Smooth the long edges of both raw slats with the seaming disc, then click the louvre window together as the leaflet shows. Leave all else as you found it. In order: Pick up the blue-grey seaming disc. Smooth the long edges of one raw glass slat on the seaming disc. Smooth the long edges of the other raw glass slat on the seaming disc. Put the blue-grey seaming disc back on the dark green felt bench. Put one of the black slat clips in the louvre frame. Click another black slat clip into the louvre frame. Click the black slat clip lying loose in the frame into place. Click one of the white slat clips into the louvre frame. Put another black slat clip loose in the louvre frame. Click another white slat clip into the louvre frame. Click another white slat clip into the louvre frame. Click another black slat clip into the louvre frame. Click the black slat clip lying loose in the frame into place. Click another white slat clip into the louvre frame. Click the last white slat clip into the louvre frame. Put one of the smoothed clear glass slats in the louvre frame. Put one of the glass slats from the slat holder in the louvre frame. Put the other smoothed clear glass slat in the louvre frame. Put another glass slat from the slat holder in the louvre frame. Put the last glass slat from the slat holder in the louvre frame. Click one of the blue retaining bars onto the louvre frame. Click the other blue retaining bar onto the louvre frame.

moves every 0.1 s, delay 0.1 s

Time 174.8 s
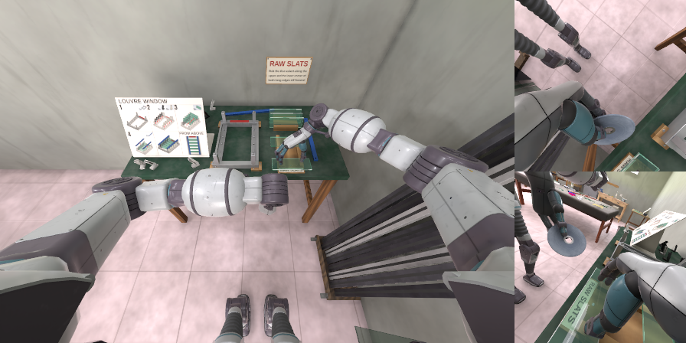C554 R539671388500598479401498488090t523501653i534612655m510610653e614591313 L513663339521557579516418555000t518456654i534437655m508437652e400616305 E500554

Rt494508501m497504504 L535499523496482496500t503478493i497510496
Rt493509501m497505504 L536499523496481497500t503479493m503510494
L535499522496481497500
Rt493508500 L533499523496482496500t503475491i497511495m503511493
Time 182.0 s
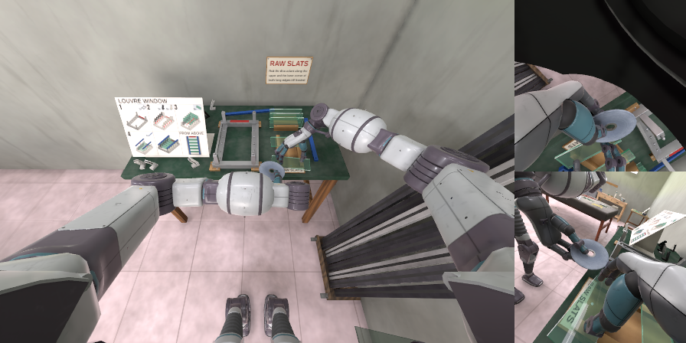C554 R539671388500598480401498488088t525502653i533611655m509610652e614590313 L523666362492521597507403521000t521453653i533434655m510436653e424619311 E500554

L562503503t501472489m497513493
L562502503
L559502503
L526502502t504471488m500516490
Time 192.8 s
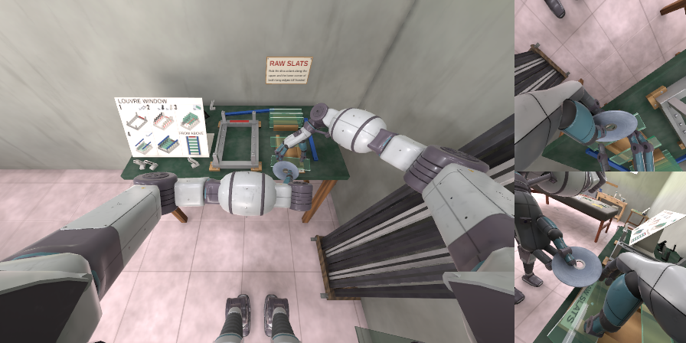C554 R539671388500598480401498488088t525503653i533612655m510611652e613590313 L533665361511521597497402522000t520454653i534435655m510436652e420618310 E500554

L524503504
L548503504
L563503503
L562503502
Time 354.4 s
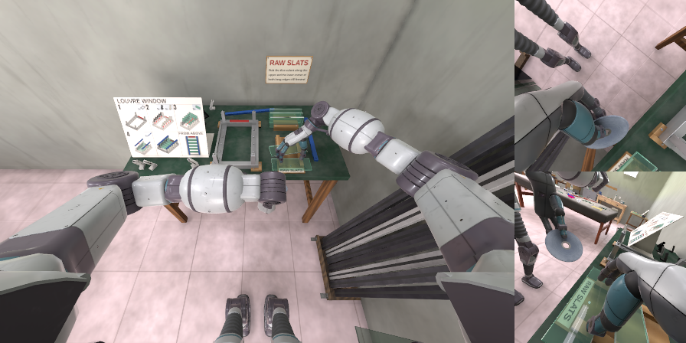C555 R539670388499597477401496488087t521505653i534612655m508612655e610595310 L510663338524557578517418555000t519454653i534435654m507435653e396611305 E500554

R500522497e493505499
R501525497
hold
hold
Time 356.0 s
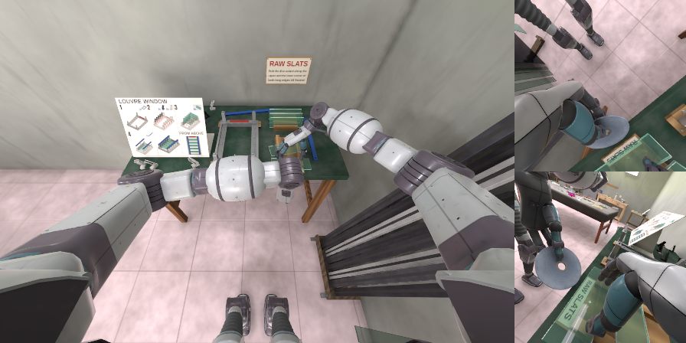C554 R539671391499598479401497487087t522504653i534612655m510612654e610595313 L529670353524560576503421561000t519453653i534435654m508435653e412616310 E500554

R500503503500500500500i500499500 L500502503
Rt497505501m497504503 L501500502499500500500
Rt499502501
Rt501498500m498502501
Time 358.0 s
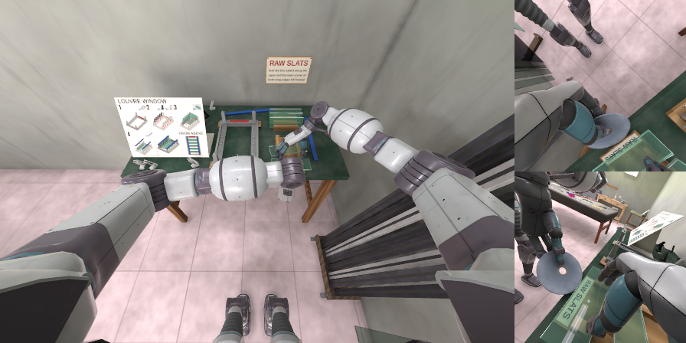C555 R539671390499598479401496487087t521504653i534611655m509612655e610595311 L531670352524560576504421561000t520453653i533435654m509435654e414615310 E500554

L500489473495500501500
L500492480496501501500
Rt500501501m500499500
Rm500499499
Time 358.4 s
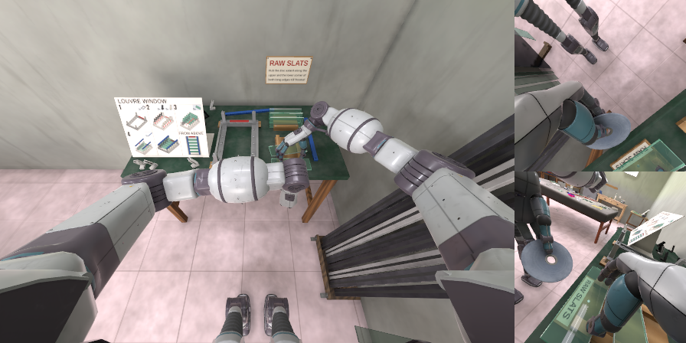C555 R539671390499598479401496488087t521504653i534611655m509612655e610595311 L531666343524565573505425565000t520453653i534435654m509435654e414615310 E500554

L501501500
hold
Rt500501500m500501501
Lt501480492i498508497
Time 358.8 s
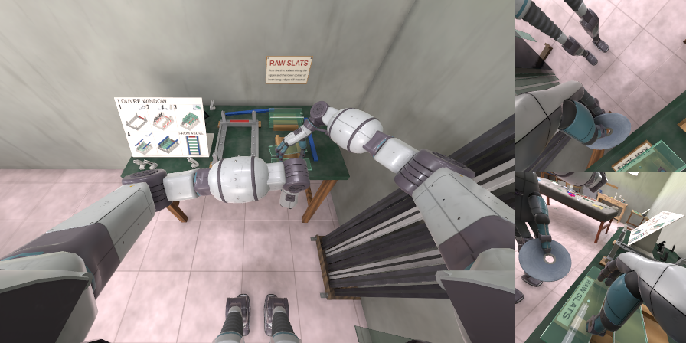C555 R539671390500598479401497488086t521505654i534611655m509611654e610595311 L531666343524565572506425566000t520453653i534435654m509435654e414615310 E500554

L501500501
hold
hold
hold
R501504495499500501500t500500499i500501500m500501500
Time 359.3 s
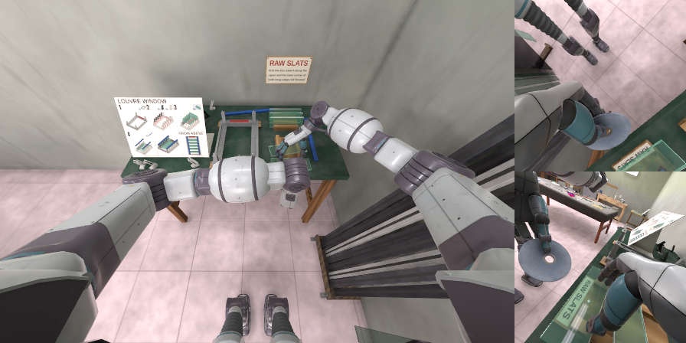C555 R539671390499598479401497488086t521505654i534611655m509611655e610595311 L531666343524565572506425566000t520453653i534434654m509435653e415615310 E500554

R501505492498500501500
R501512493
R501519496498500501500
R501520497t502501501 Lt500480493
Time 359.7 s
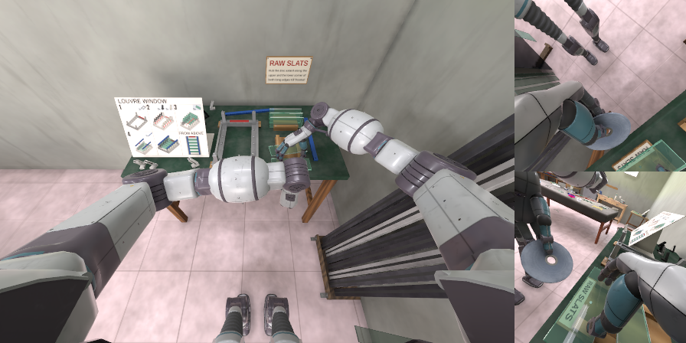C555 R539671390499598479401497487088t521504652i534612655m510612654e610596312 L531666344524565572506425566000t520453653i534434654m509435653e415615311 E500554

hold
R502520497t502502501m499501501
Rt502503501
Rt502504501m499503502 L501500503501499500500t500477491i498510496m498513493
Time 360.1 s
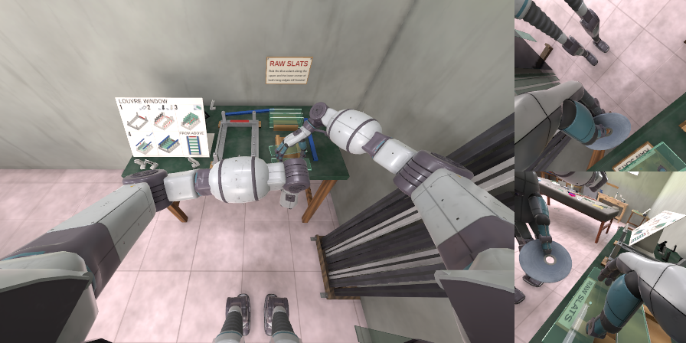C555 R539671390500598479401497487089t521502653i534612655m510610653e610596312 L531667343524565572506425566000t520453653i534434654m509435653e415616311 E500554

L501504504507497500500t501474489i497511495m498514492
Rt502504501 L501510504513495501500t501473489i497512495m499515492
Rt502504501m498503502 L501513504516494501500
Rt502505501 L501514503517494501500
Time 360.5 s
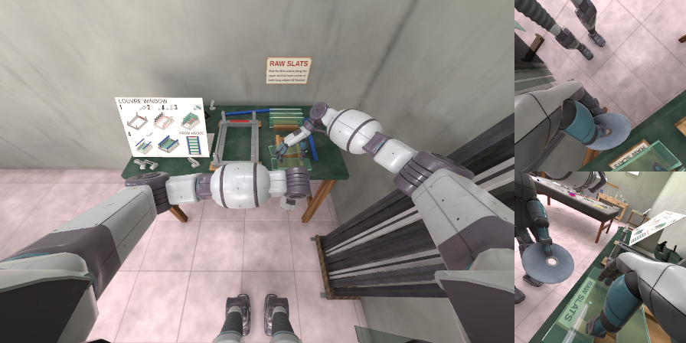C555 R539671390500598479401497487088t521503653i534612655m510611653e610595312 L531669344519554582503416555000t520453653i533435654m512435653e416618309 E500554

L500514504518494501500t501472489m495516491
Rt502505501m498503503 L500514504518494502500
L500514504518494501500
Rm498504503 L501514504517494501500
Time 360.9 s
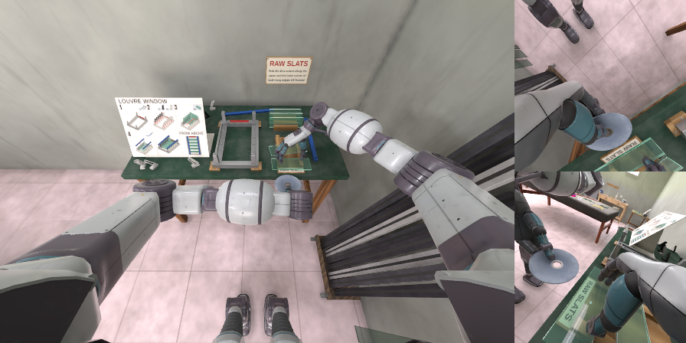C555 R539671390500598479401497487088t521503653i534612655m509611654e610596312 L531674345510533594501406533000t520453653i533435654m512435653e420623305 E500554

Rt502505501m498504502 L500515505517493501500
L500515505517493501500
L501516505518494501500
L501515505518494501500t501472488i498510496m495517490
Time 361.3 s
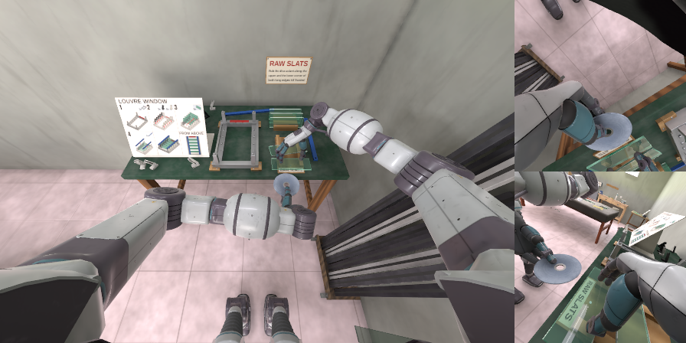C555 R539671390499598479401497487087t521504653i534612655m509611655e610596312 L530679347501509600501400509000t520453653i533435654m512435653e426628301 E500554

L501516505517494502500
L500514506516494502500
Rm498504501 L500510511512496501500
Rt503505500 L500504517508497500500
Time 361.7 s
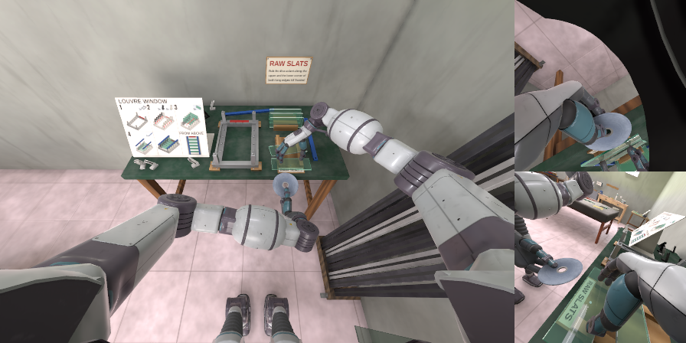C555 R539671390499598479401497487087t521504653i534612655m509612655e610596312 L530683348494489599503401489000t520453653i534435654m510435653e432632299 E500554

L500498523504499500500
L501496525500500500500
L500501522493501497500
L501508516486503494500
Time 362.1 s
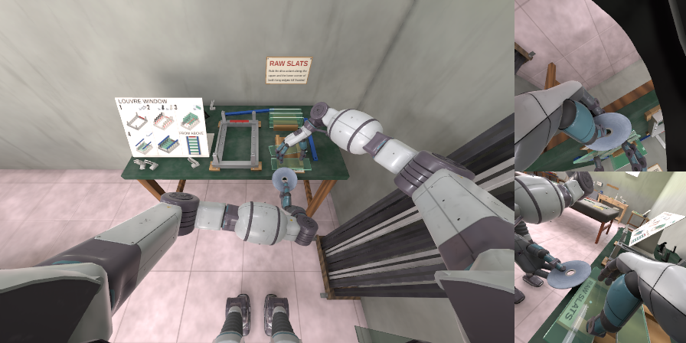C555 R539671390499598479401497487087t521504653i534612655m509612654e610596312 L530681357492485599503401485000t520453653i534435654m510435653e434631300 E500554

L500512513482504493500
Rt503504501 L497512513482504493500
L482509511488502496500
L465507509493501499500m497515491e463490502
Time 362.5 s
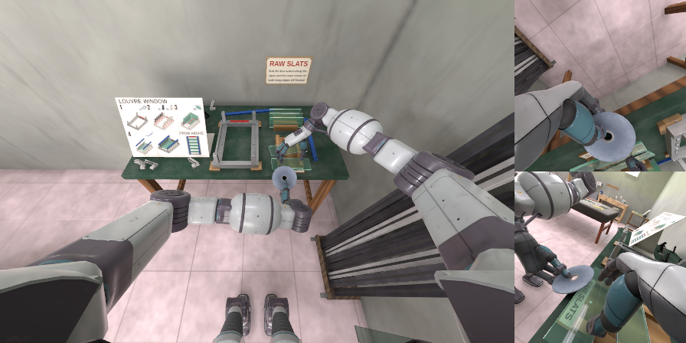C554 R539671390499598479401497487087t521504653i534612655m508612654e610596312 L528686361497507600492401506001t517456653i534433654m510436653e425629302 E500554

Rm499503501 L454506506e457489500
Rt504504501 L458505505t509468488e462490498
Rm499503501 L492506504t513469489m495516491e495498500
L531505505e532506505
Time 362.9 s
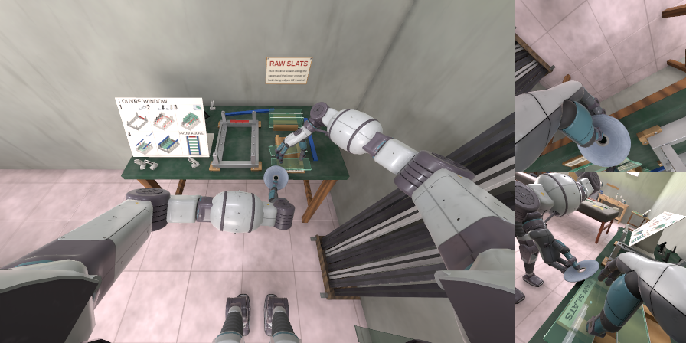C554 R540671390500598479401497487088t521503653i534612655m509611654e610596312 L516686361499508600492401508000t512455652i535433655m512436653e413625301 E500554

Rm500504502 L557504505t514468488m495517490e556510507
L563504505e561508506
Rt504506501 L562504504
L554504503t504466487m497514491
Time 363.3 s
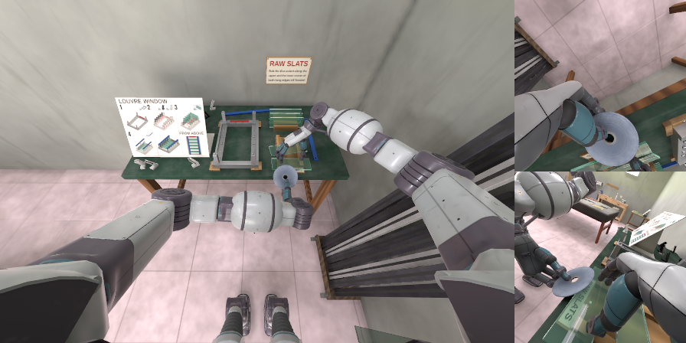C554 R539671390500598479401497487087t521504653i534612655m509612654e610596312 L535686362497507600491401507003t521458654i535432655m510437654e429628302 E500554

Rm499504502 L515505503
L471505504m499512492
R501521497497501501500 L443505505m504507496
Rm499503501 L436505505
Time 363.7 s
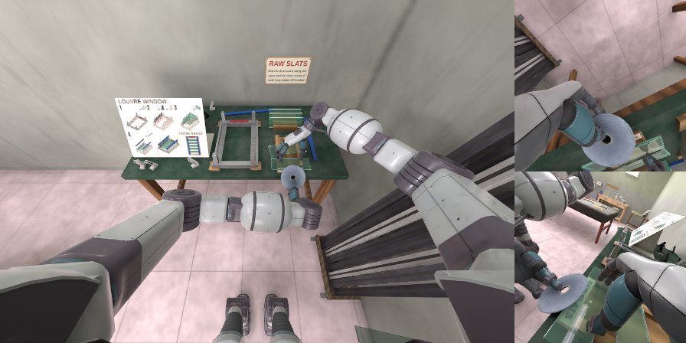C554 R539671390499598479401497487087t521505653i534612655m509613655e609596312 L534686361497508600492401507001t514456653i535433654m507436654e430629302 E500554

L436505505t513467488m501511494e441488498
Rm498503501 L445505505m499515491
L484505505
L527505504t516468488m496516490
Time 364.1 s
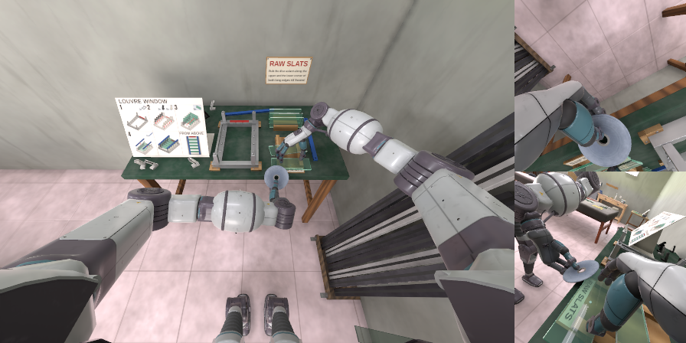C554 R539671390499598479401497487087t521505653i534612655m509612655e610596312 L515686361499508600492401508001t513455653i535433655m512436654e414625301 E500554

L556504504m495517490
Rt504505501 L563504505
L561505504
L553505503t506466487m497514491
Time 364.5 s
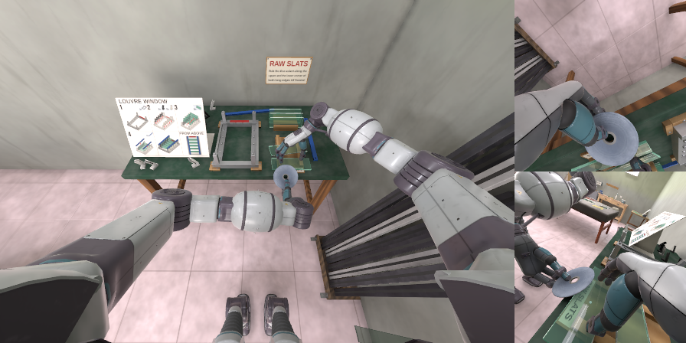C554 R539671390500598479401497487087t521504654i534612655m509612654e609596312 L538686362497507600492401507003t524458654i535432655m510437654e435629302 E500554

L514505503e514499503
Rm498504501 L472505504e471495504
L443506505t503465486m498513492e444492502
L436505505e439491499
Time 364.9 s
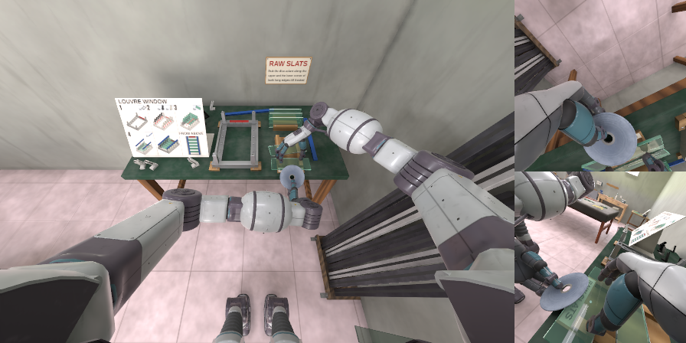C554 R539671390500598479401497487087t521505654i534612655m509613654e609595312 L534686361497508600492401507002t518457654i535432655m507437654e430629303 E500554

Rt504503500 L437505504t509466487m500511493e440490496
Rt502501500m499502501 L447505504m503508496e449490495
Rt501504500i500498500m500498500 L486505504e487497499
Rt500506500i500497500m500497500 L528505504m501511493e528505504
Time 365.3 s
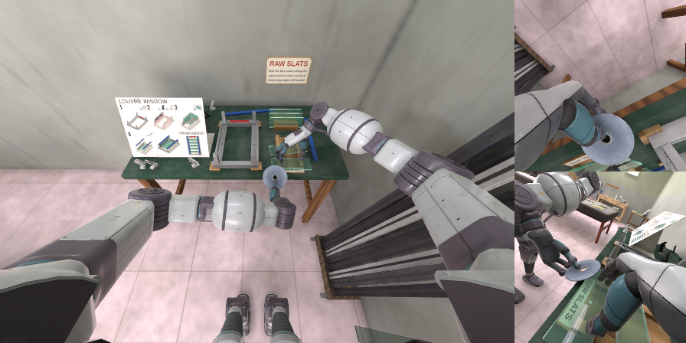C554 R539671390500598479401497487088t521504653i534612655m509612654e610596312 L515686361498508600492401508001t516456653i535433654m507436654e414626301 E500554

Rt500505500i500498500 L556506503m500512492e554510506
Rt500506501m500500501 L562506503e560508505
Rt500505501i500501500 L563505504t500465486m498513492e561506504
L558505504e556503502
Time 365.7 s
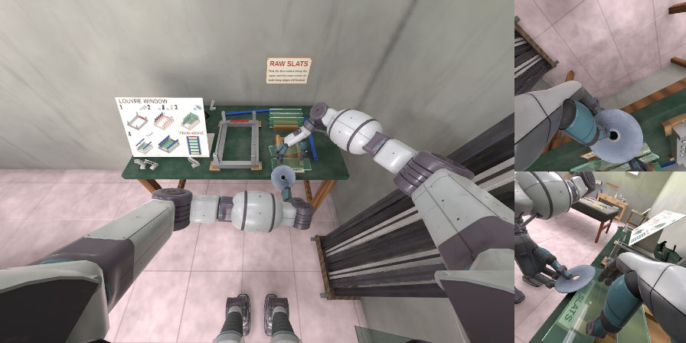C554 R539671390500598479401498488087t521503653i534609655m509611653e610596312 L538686362496506600492401506003t527458654i535432655m509437654e435629303 E500554

Rt501503500m500500501 L539506503t498465486
Ri500501500 Lt498465486m500511493
L503506504
Rt501502501 Lt497465486
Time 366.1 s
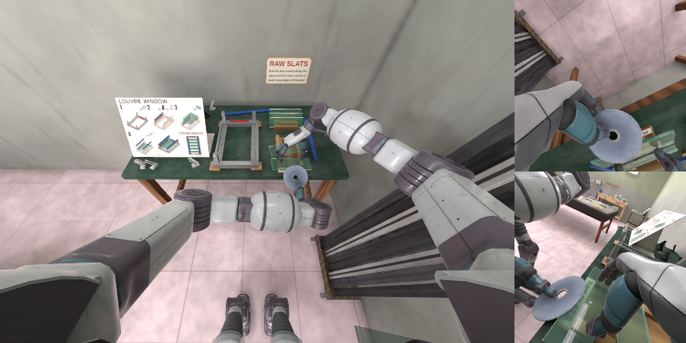C554 R539671390500598479401497488088t521503652i534611655m510611653e610596312 L548686362496507600492401506003t526458654i535432655m510437654e445630303 E500554

L498506504m498513492
L478506504
L456506504t496465486m496514491
L440506505
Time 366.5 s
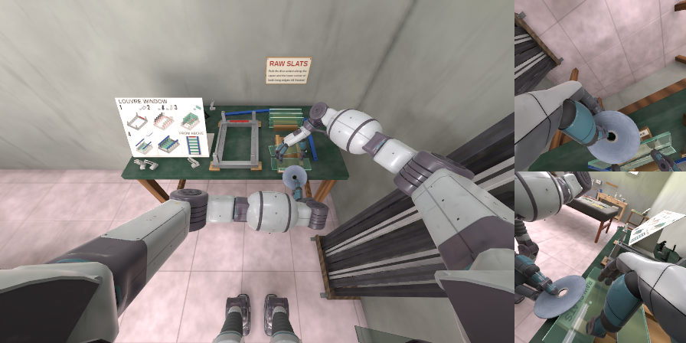C554 R539671390500598479401498488087t521504653i534611655m510612653e609595312 L540686361497507600492401507001t517456653i535432655m511437653e436629303 E500554

L437506505t506467487m495515491
L437506504t512468488
L445506504e450489497
L484506504t515468488m495516490e488495501
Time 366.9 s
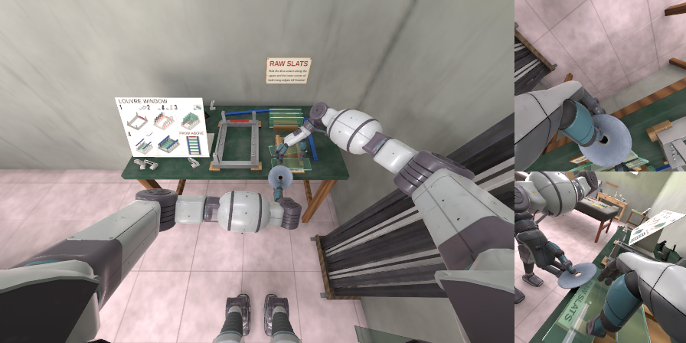C554 R539671390500598479401498488088t521503653i534611655m510611653e610595312 L519686361499508600492401508000t512455652i535433654m512436653e419627301 E500554

R503520497 L528505505e530504505
L557504504e556510506
L563505504e561509505
L561506503t511467487m496515491e561507503
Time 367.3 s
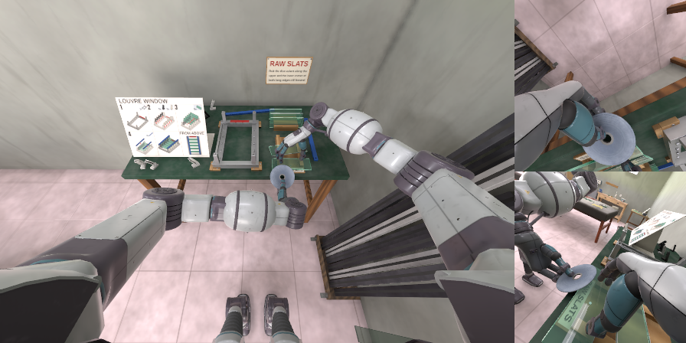C554 R539671390500598479401498488088t521502653i534611655m510610653e610596312 L530686362498507600492401507001t517456653i535433654m511436653e423627302 E500554

L552505503e553504501
L514505502e514500501
L470505503
L442506504
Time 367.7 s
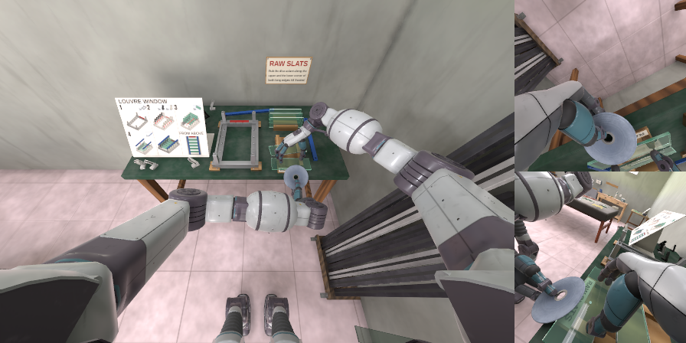C554 R538671390500598479401498488087t521504653i534611655m509612653e609595312 L540686361497507600492401507002t517457653i535433654m511436654e436629303 E500554

L436505504
L437506504
L445506504t513466487
L484506504
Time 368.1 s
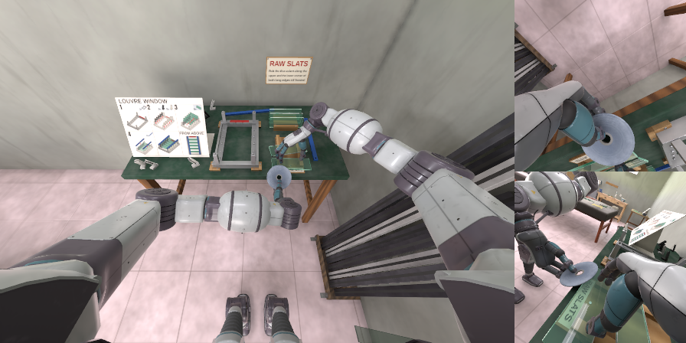C554 R539671390500598479401498488088t521503653i534611655m509611653e610595312 L517686361499508600492401508001t516456653i535433654m511437653e414626301 E500554

L528506504e529504505
L556505504e556508508
L563505504e561507506
L562506503e560507503
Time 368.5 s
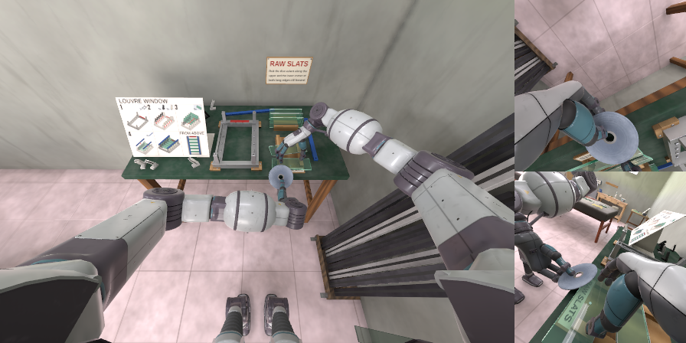C554 R539671390500598479401498488088t521502653i534611655m510610653e610596312 L530686362498507600492401507002t521457654i535433655m511437654e423627302 E500554

L552505502e552504501
L513505502
L471505504t502465486m496514491
L443506505
